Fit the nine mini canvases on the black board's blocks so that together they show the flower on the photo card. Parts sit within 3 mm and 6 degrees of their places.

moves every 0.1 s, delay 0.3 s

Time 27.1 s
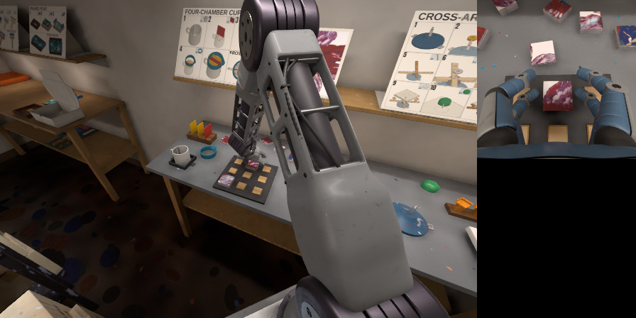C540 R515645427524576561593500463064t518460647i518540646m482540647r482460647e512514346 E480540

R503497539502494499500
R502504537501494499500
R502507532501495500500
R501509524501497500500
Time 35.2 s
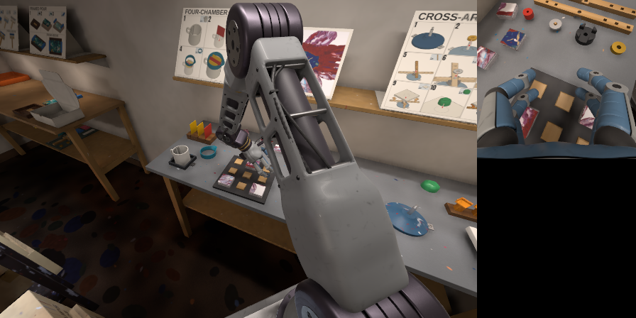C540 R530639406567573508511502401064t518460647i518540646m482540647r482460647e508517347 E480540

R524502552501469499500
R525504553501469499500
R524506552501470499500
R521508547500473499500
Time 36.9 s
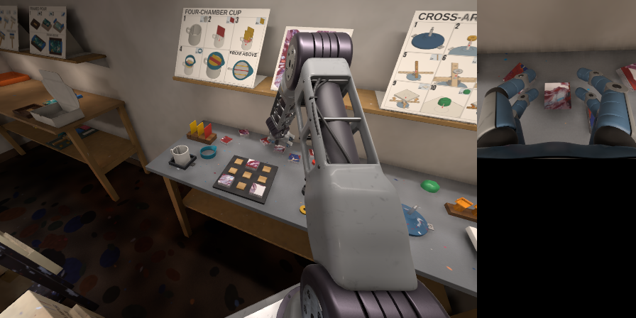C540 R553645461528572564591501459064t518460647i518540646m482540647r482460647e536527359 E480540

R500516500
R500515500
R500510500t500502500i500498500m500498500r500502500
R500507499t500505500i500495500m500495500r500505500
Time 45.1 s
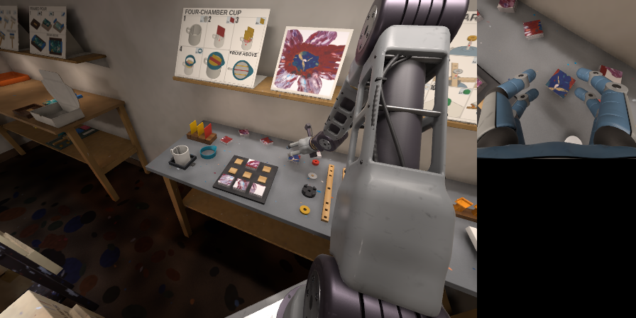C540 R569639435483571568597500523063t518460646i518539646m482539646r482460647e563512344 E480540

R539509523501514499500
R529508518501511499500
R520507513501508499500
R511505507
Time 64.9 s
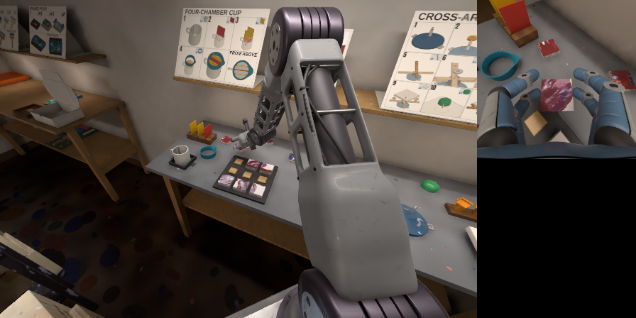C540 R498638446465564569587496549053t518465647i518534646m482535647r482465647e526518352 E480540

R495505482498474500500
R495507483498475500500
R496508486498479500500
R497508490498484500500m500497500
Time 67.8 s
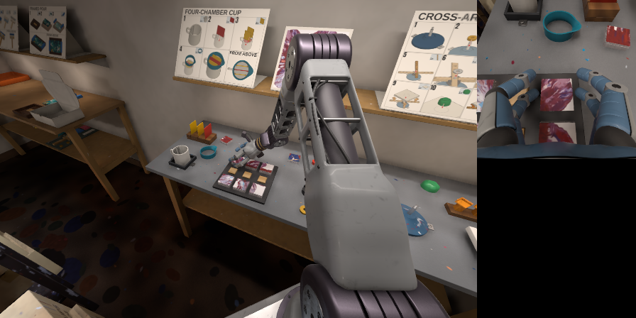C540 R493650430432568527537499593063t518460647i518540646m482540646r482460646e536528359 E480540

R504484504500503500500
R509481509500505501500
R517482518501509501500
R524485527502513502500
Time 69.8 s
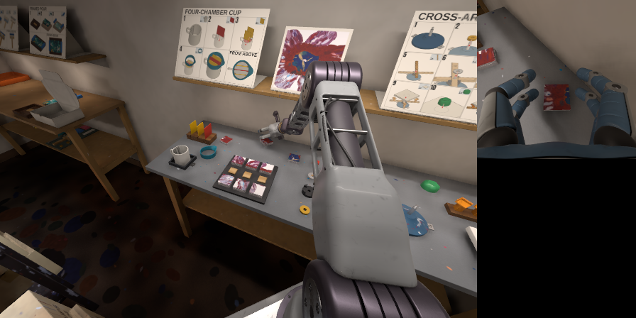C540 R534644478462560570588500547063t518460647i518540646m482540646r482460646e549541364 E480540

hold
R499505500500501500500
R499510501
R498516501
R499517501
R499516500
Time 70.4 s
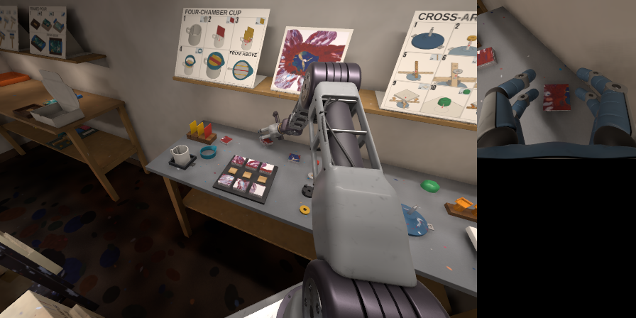C540 R534645478463560571589500546063t518460647i518540646m482540646r482460646e549541364 E480540

R500511500t500502500i500498500m500498500r500502500
R500506500t500505500i500495500m500495500r500505500
R500504500
Rt500505500i500495500m500495500r500505500
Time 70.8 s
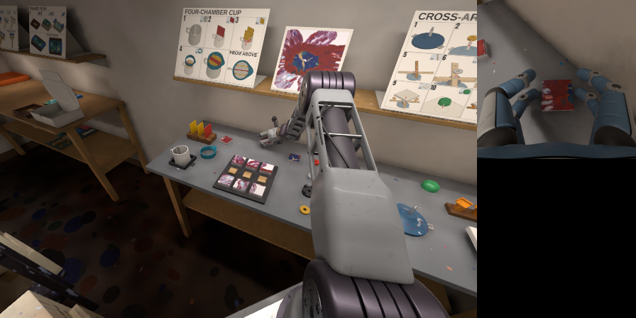C540 R534652478463560571589500546063t518460647i518540646m482540646r482460646e549546366 E480540

Rt500504499i500494499m500494499r500506499
Rt500514497i500480496m500480496r500520496
Rt500522494i500469490m500468490r500532490
Rt500497501i500504501m500499500r500501500
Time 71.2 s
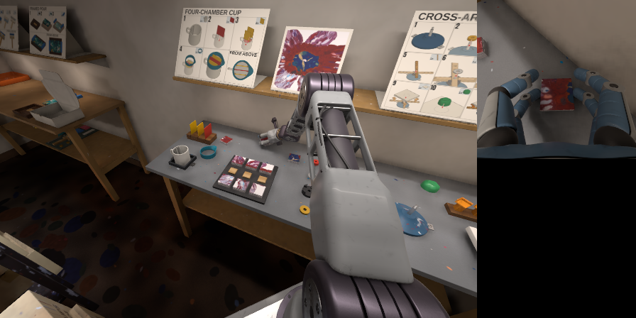C540 R534653478463560571589500546053t518466647i518535646m482536647r482465647e549548366 E480540

R500498500m500499501
R500493500r500500501
R499486498t500495501
R496479494501502500500r500502500
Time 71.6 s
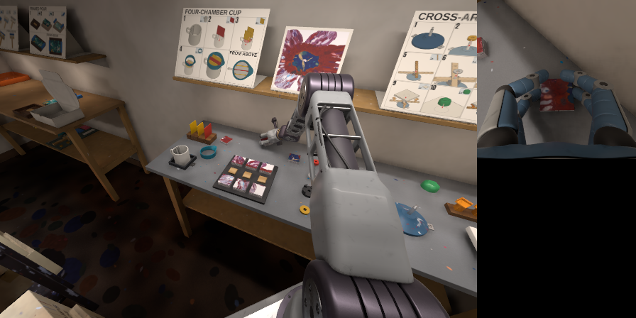C540 R534653478463560571589500546026t518477645i518518643m482534646r482466646e549548366 E480540

R492476488501504501500t500498500i500502500m500499500r500501500
R485477479500506501500m500499499
R478481471499508502500r500502499
R471487463499510503500
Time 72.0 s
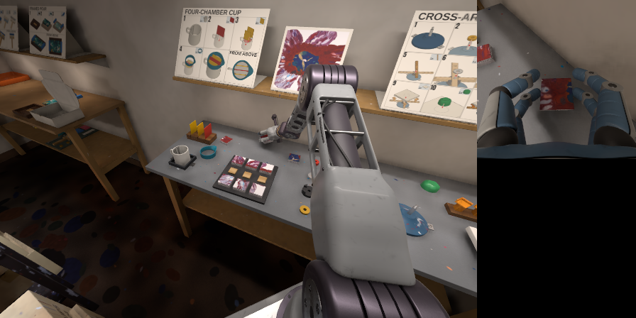C540 R533646477465560572590500544050t518467647i518533646m482535647r482465647e548543365 E480540

R469494458499512503500
R467497456499514502500
R467499456499515502500m500498500
R467501456499516501500
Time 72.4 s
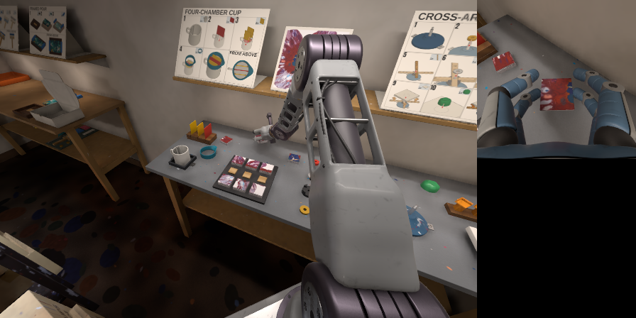C540 R524639464472559576595503533053t518465647i518534646m482535647r482465646e541528359 E480540

R467501457499517500500r500502500
R466501457499518499500
R466502457499519499500m500497500
R466503458499521498500
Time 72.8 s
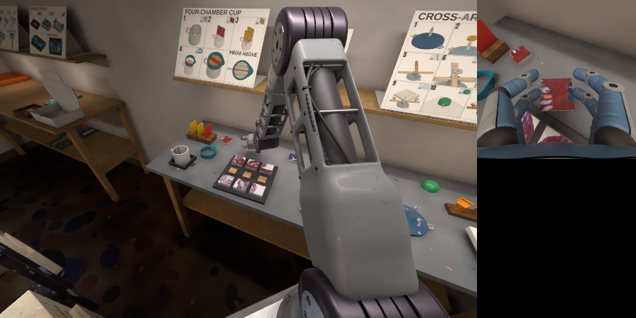C540 R513639448486559579599505514053t518465647i518534646m482535647r482465646e527518352 E480540

R467505460499521497500
R470507464500518498500r500502500
R475507470500515498500
R482507478500512499500
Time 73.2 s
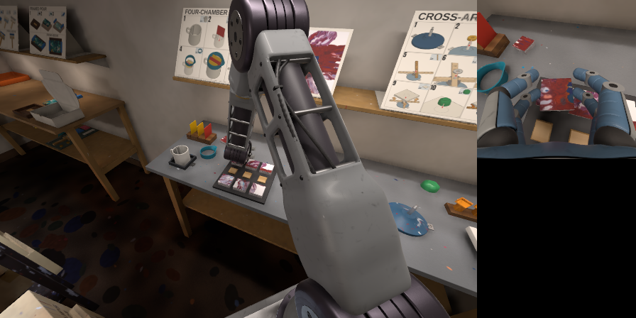C540 R499640427512560579599503483053t518465647i518534646m482535647r482465647e508513345 E480540

R488506486500508500500
R494504493500504500500m500498499r500503500
R497501498500502500500
hold
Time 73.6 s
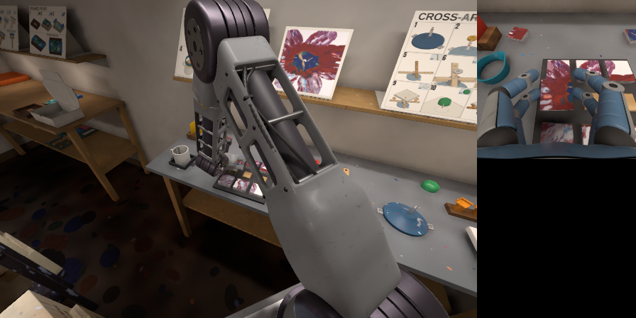C540 R490643415528560575594500465053t518465647i518534646m482535647r482465647e492515339 E480540

hold
hold
hold
hold
R502501500m500497500
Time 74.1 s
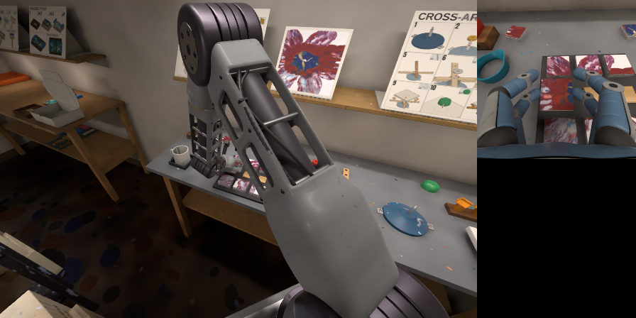C540 R489643414530560574593500462053t518465647i518534646m482535646r482465647e490516338 E480540

R503503501
R504507502500500499500
R503510502r500503499
R502511501m500497500
R500509500
R500507500
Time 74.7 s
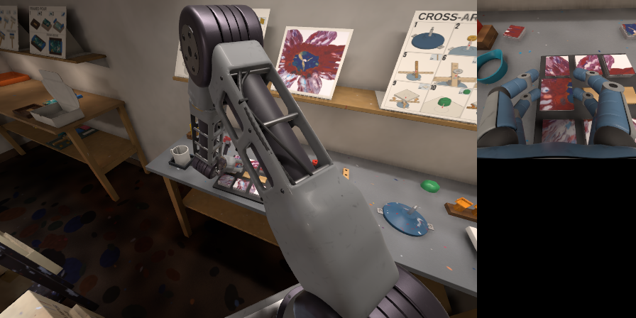C540 R490644415530560574593500462053t518465647i518534646m482535646r482465647e490518339 E480540

R500506500t500498500i500502500m500499500r500501500
R500505500t500495500i500506500m500503500r500497500
Rm500504500r500496500
R500501500m500505500r500495500
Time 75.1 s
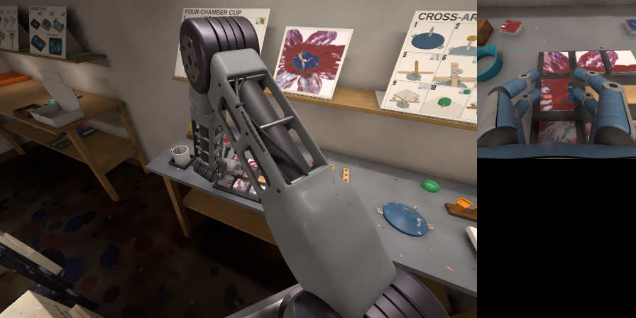C540 R491648415531560574593500462053t518465647i518534646m482535647r482465646e489521341 E480540

hold
Rm500502500
hold
hold
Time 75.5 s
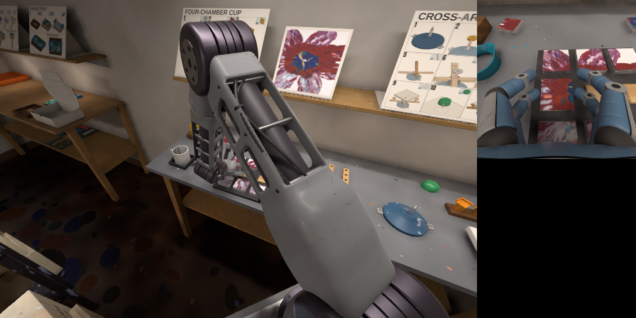C540 R490650415531560574593500462063t518461647i518539646m482538647r482462646e488522342 E480540

R500496500
R500490501499499500500
R498484507499497500500
R497481515498494500500
R494481529495488499500
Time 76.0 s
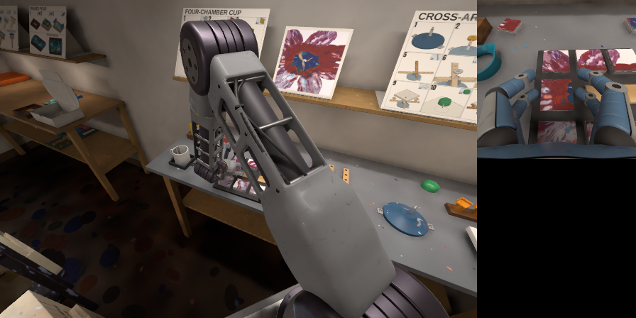C540 R491649415530560574593500462063t518460647i518540646m482540647r482460646e489521341 E480540

R491483542492483498500
R489488555489476498500
R487491563488471499500
R488495567489467501500
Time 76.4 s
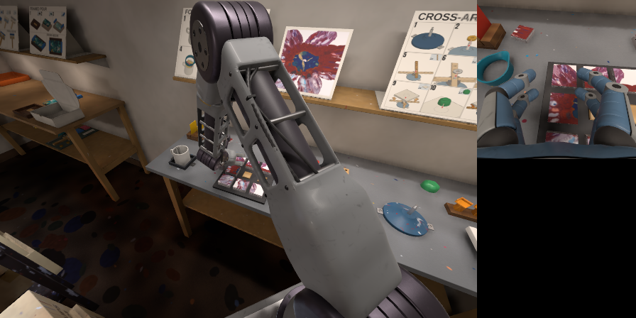C540 R488641423522564574596497474064t518460647i518540646m482540647r482460646e494516340 E480540

R488499562491467502500
R494501543494476502500
R495500525498485502500
R494498516500491502500
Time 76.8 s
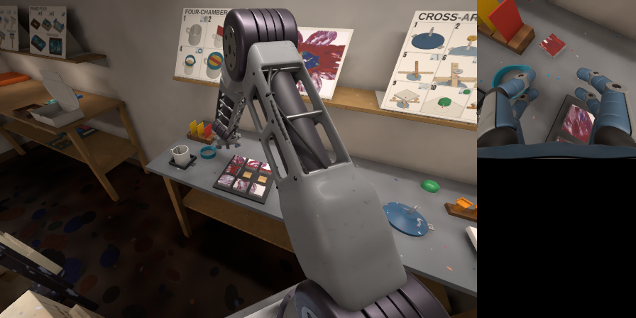C540 R482639449494575566599494515064t518460647i518540646m482540647r482460646e505518347 E480540

R495499514501492502500
R497500512501492503500
R498501512501493502500
R498501511501493502500
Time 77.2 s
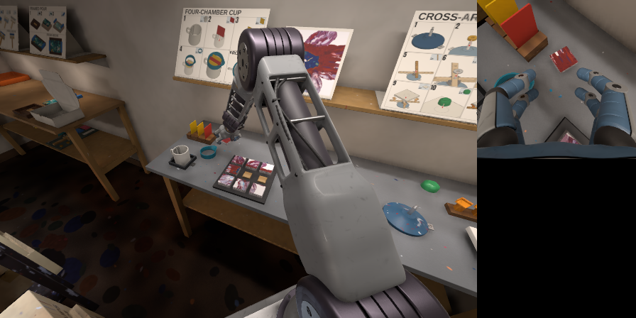C540 R479640459480577560593497536064t518460647i518540646m482540647r482460646e511525354 E480540

R498501511500493501500
R499502512500493501500
R498501512500493501500
R498502513500492502500
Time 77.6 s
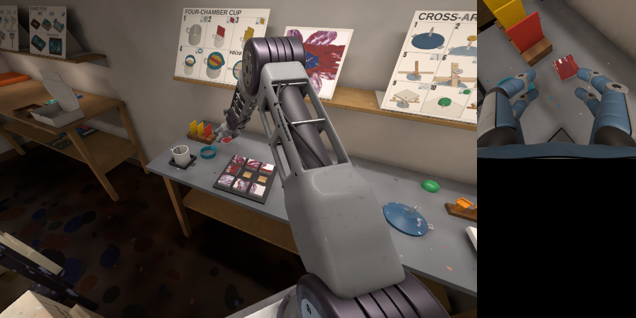C540 R478640463471576558589499545064t518460647i518540646m482540647r482460646e514529357 E480540

R496505522502485503500
R495508533504477504500
R496510531505477504500
R498508522504482504500
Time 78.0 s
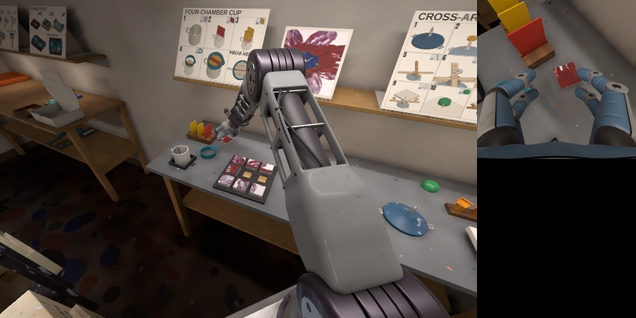C540 R477641469463575554583501555064t518460647i518540646m482540647r482460646e516534360 E480540

R498505512503489503500
R500503506
R499500502
R500501501500499500500
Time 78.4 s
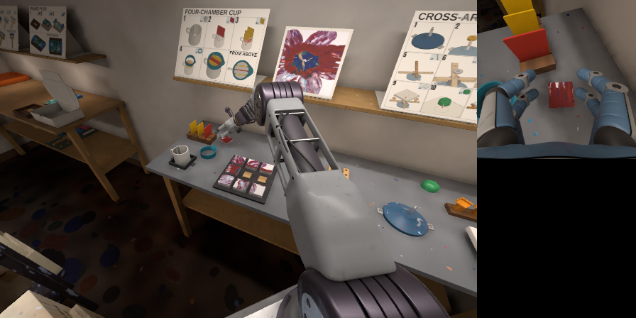C540 R475644479446571546566501576064t518460647i518540646m482540647r482460646e521553367 E480540

hold
hold
hold
R501504501
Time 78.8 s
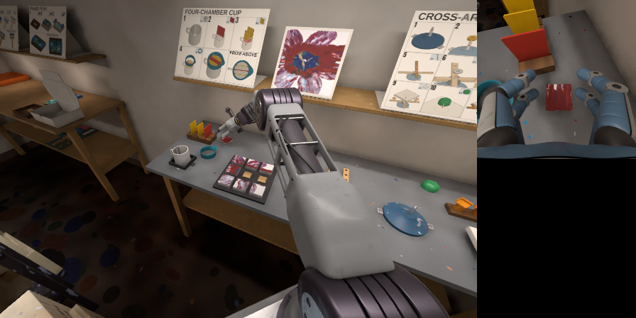C540 R475645480443570544562500579064t518460647i518540646m482540647r482460646e522557369 E480540

R503509501
R503514501
R502515501
R501515501
R501511501t500502500i500498500m500498500r500502500
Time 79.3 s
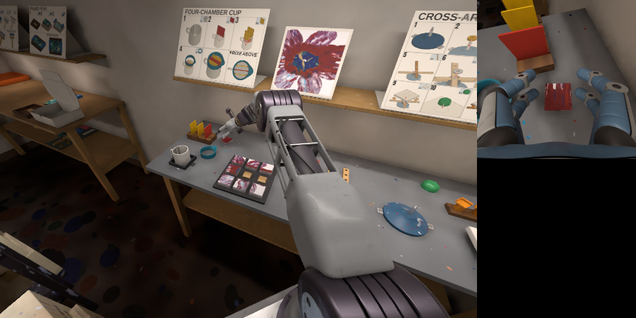C540 R475646480443570544562500579064t518460647i518540646m482540647r482460646e523559369 E480540

R500506500t500505500i500495500m500495500r500505500
R500504500
Rt500505500i500495500m500495500r500505500
Rt500504499i500494499m500494499r500506499
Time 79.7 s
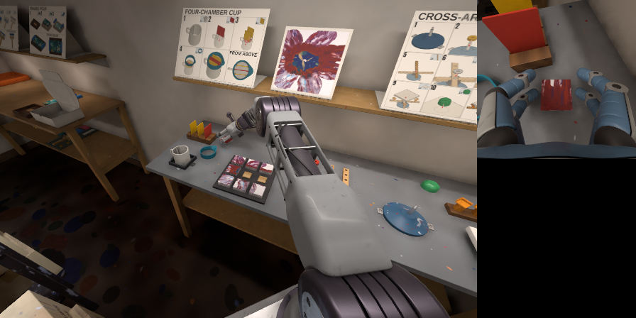C540 R476652481443570544562501579063t518461647i518540646m482540647r482460646e523564370 E480540

Rt500514497i500480496m500479496r500521496
Rt500522493i500468490m500467489r500533490
R500499500t500497501i500503501m500499500r500501500
R500494500r500500501
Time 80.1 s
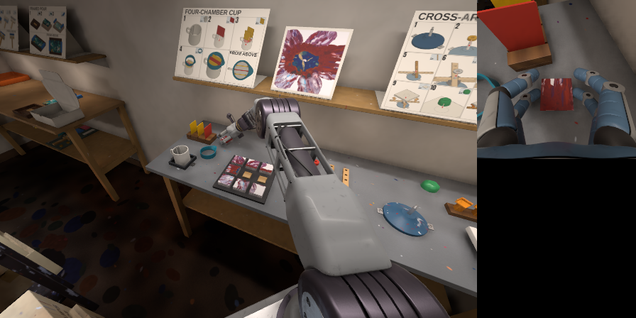C540 R476653481443570544562501579052t518466647i518534646m482535647r482465646e523564370 E480540

R500488499500501500500
R502481496500504500500t500495501r500502500
R503477492500508500500t500498500i500504501m500499500r500502500
R507476486499515499500t500498500i500503500
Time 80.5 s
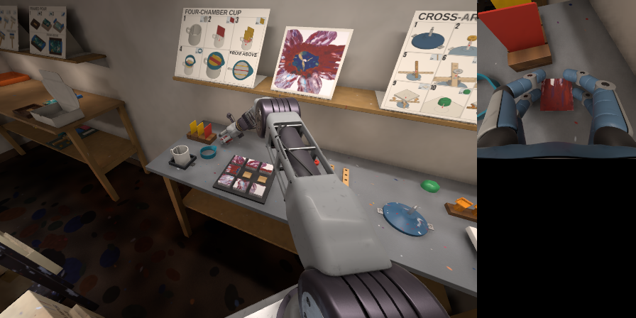C540 R476653481443570544562500579025t518477644i518518643m482534646r482466646e523564370 E480540

R510480480497523498500
R514486474496530498500m500499500
R517491470496535498500r500502499
R519497466496537497500
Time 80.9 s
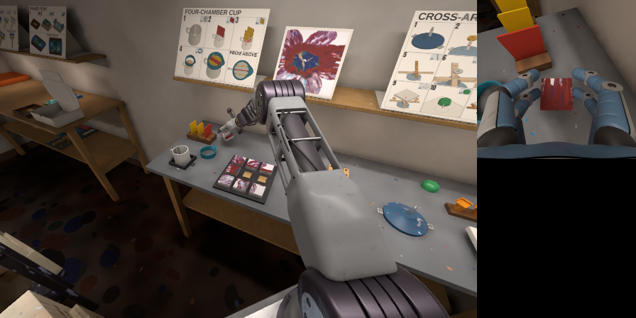C540 R477645479447570549568500573050t518467647i518533647m482535647r482465647e522549366 E480540

R520500464497537497500
R520502464498537497500
R520501464500537497500
R520502463501537497500m500498500r500502500
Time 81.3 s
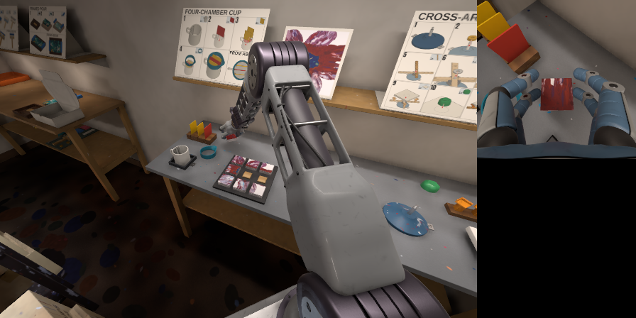C540 R485639467478574564595501531053t518465647i518534646m482535647r482465647e515529357 E480540

R520502463502537498500
R519502463502536498500
R519501464502536498500
R519501464502536498500
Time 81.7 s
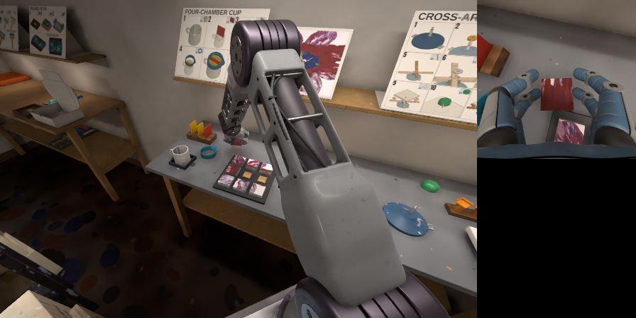C540 R495639452515575565598498480053t518465647i518534646m482535647r482465646e507522350 E480540

R520502464502537499500
R520501464502537499500
R519501465502536499500m500497499
R519501465502536499500
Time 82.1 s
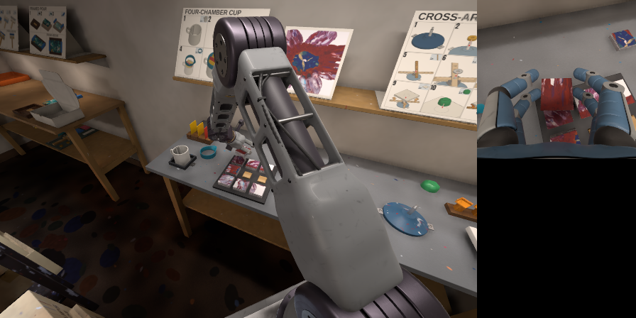C540 R504639436547572552576498435053t518465647i518534646m482535647r482465647e500521347 E480540

R520503465501537500500
R520504466500538500500
R520505467500537500500r500503500
R517506470500533500500
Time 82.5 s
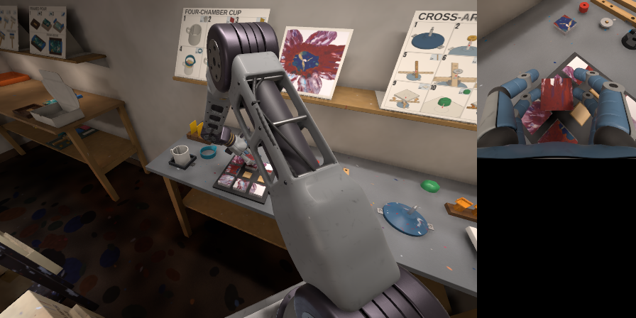C540 R513639420567570524534500406053t518465647i518534646m482535647r482465647e498523348 E480540

R515506475499528500500
R510506482499521500500
R508505488500514500500
R504504493500508500500
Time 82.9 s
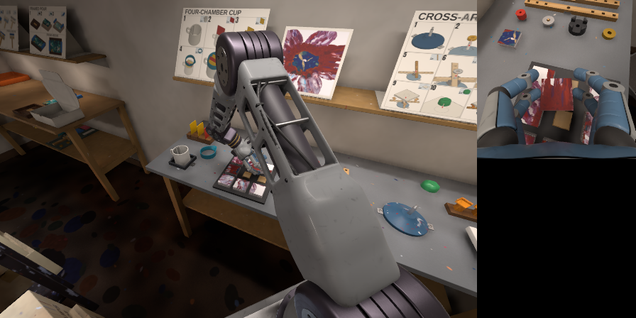C540 R522641405571570489484501401053t518465647i518534646m482535646r482465647e502526351 E480540

R503502497500504500500
hold
Rr500503499
Rm500497500
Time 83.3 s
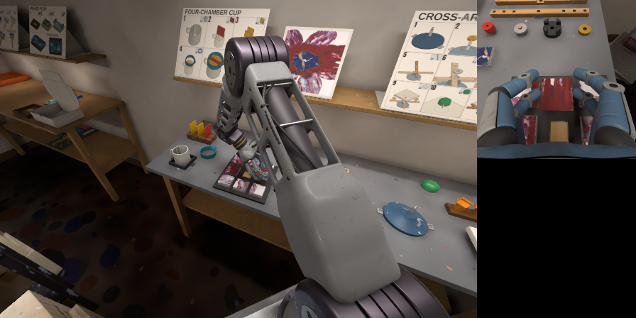C540 R525643398566570473463500407053t518465647i518534646m482535646r482465647e505528354 E480540

hold
hold
R500505499500499500500m500497500
R500509497500498499500r500503500
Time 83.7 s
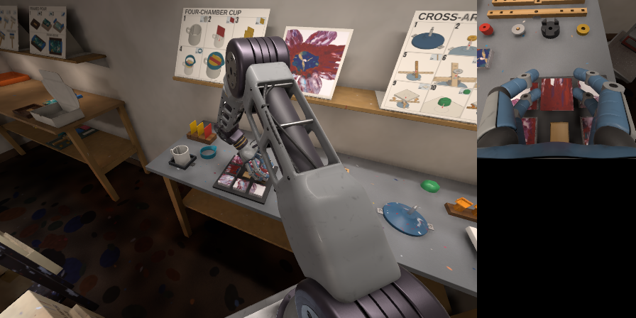C540 R525643398566570473461500408053t518465647i518534646m482535646r482465646e506529354 E480540

R500511497
R500509499500499500500
R500506500
R500504500t500498500i500502500m500499500r500501500
